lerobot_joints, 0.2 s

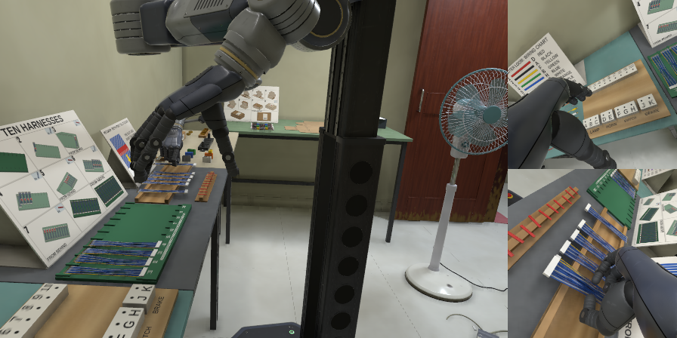R joints 88 66 -107 58 114 -75 -116, 340 -457 35, 1 0 -100, 18 98 0, 9, tips 17 30 106, 18 62 108, 7 44 66, -10 42 59, -21 41 53. L joints -5 85 91 131 -54 -113 -118, 302 379 275, 0 0 -100, -100 0 0, 96, tips 15 12 123, 21 -106 124, 4 -106 125, -13 -107 122, -28 -104 102. Torso joints 657. Base. Camera 307 833 411, -19 -94 -28, -98 19 4
{"right_j1.pos": 87.5, "right_j2.pos": 65.6, "right_j3.pos": -107.3, "right_j4.pos": 58.3, "right_j5.pos": 114.3, "right_j6.pos": -75.2, "right_j7.pos": -115.8, "right_grip.pos": 9, "right_thumb_x.pos": 17.5, "right_thumb_y.pos": 29.6, "right_thumb_z.pos": 106.1, "right_index_x.pos": 18.2, "right_index_y.pos": 61.9, "right_index_z.pos": 107.6, "right_middle_x.pos": 6.6, "right_middle_y.pos": 44.4, "right_middle_z.pos": 66.3, "right_ring_x.pos": -10.1, "right_ring_y.pos": 41.5, "right_ring_z.pos": 59.4, "right_little_x.pos": -21.4, "right_little_y.pos": 40.8, "right_little_z.pos": 53.4, "left_j1.pos": -5.3, "left_j2.pos": 85.0, "left_j3.pos": 90.7, "left_j4.pos": 130.7, "left_j5.pos": -53.6, "left_j6.pos": -112.6, "left_j7.pos": -118.0, "left_grip.pos": 100, "left_thumb_x.pos": 15.0, "left_thumb_y.pos": 12.0, "left_thumb_z.pos": 123.1, "left_index_x.pos": 21.1, "left_index_y.pos": -105.7, "left_index_z.pos": 124.2, "left_middle_x.pos": 4.0, "left_middle_y.pos": -106.2, "left_middle_z.pos": 125.3, "left_ring_x.pos": -12.5, "left_ring_y.pos": -106.9, "left_ring_z.pos": 121.5, "left_little_x.pos": -28.1, "left_little_y.pos": -104.4, "left_little_z.pos": 102.2, "t1.pos": 656.6, "forward.pos": 0.0, "left.pos": 0.0, "turn_left.pos": 0.0}

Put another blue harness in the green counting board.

{"right_j1.pos": 88.4, "right_j2.pos": 65.4, "right_j3.pos": -109.3, "right_j4.pos": 68.2, "right_j5.pos": 111.9, "right_j6.pos": -69.6, "right_j7.pos": -107.8, "right_grip.pos": 6, "right_thumb_x.pos": 17.1, "right_thumb_y.pos": 30.7, "right_thumb_z.pos": 105.1, "right_index_x.pos": 18.7, "right_index_y.pos": 58.8, "right_index_z.pos": 106.2, "right_middle_x.pos": 6.6, "right_middle_y.pos": 44.5, "right_middle_z.pos": 66.3, "right_ring_x.pos": -9.5, "right_ring_y.pos": 41.1, "right_ring_z.pos": 60.0, "right_little_x.pos": -20.6, "right_little_y.pos": 39.9, "right_little_z.pos": 54.1, "left_j1.pos": -5.4, "left_j2.pos": 85.1, "left_j3.pos": 90.6, "left_j4.pos": 130.6, "left_j5.pos": -53.7, "left_j6.pos": -112.6, "left_j7.pos": -117.9, "left_grip.pos": 100, "left_thumb_x.pos": 15.0, "left_thumb_y.pos": 12.0, "left_thumb_z.pos": 123.1, "left_index_x.pos": 21.1, "left_index_y.pos": -105.7, "left_index_z.pos": 124.2, "left_middle_x.pos": 4.0, "left_middle_y.pos": -106.2, "left_middle_z.pos": 125.3, "left_ring_x.pos": -12.5, "left_ring_y.pos": -106.9, "left_ring_z.pos": 121.5, "left_little_x.pos": -28.1, "left_little_y.pos": -104.4, "left_little_z.pos": 102.2, "t1.pos": 656.0, "forward.pos": -0.3, "left.pos": 0.0, "turn_left.pos": 0.0}
